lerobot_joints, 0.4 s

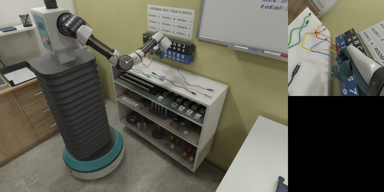R joints 32 33 81 75 -81 -77, 576 -323 976, 40 13 -91, 27 93 25, 8, tips 18 30 106, 18 64 108, 6 43 74, -10 40 66, -21 39 60. Torso joints 408. Base. Camera -459 -1155 1549, 58 57 -58, 68 -73 -3
{"j1.pos": 31.6, "j2.pos": 32.6, "j3.pos": 81.1, "j4.pos": 75.4, "j5.pos": -80.8, "j6.pos": -77.1, "grip.pos": 9, "thumb_x.pos": 17.6, "thumb_y.pos": 30.0, "thumb_z.pos": 106.2, "index_x.pos": 17.9, "index_y.pos": 63.5, "index_z.pos": 108.1, "middle_x.pos": 6.1, "middle_y.pos": 43.1, "middle_z.pos": 73.9, "ring_x.pos": -9.9, "ring_y.pos": 40.3, "ring_z.pos": 65.9, "little_x.pos": -21.4, "little_y.pos": 39.2, "little_z.pos": 59.6, "t1.pos": 408.4, "forward.pos": 0.0, "left.pos": 0.0, "turn_left.pos": 0.0}

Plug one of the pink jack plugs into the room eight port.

{"j1.pos": 21.3, "j2.pos": 40.1, "j3.pos": 86.9, "j4.pos": 77.7, "j5.pos": -71.6, "j6.pos": -47.6, "grip.pos": 9, "thumb_x.pos": 17.6, "thumb_y.pos": 29.7, "thumb_z.pos": 106.3, "index_x.pos": 17.9, "index_y.pos": 63.6, "index_z.pos": 108.1, "middle_x.pos": 5.8, "middle_y.pos": 43.4, "middle_z.pos": 74.0, "ring_x.pos": -9.9, "ring_y.pos": 40.4, "ring_z.pos": 66.0, "little_x.pos": -20.9, "little_y.pos": 38.7, "little_z.pos": 58.9, "t1.pos": 408.4, "forward.pos": 0.2, "left.pos": 0.0, "turn_left.pos": 0.0}
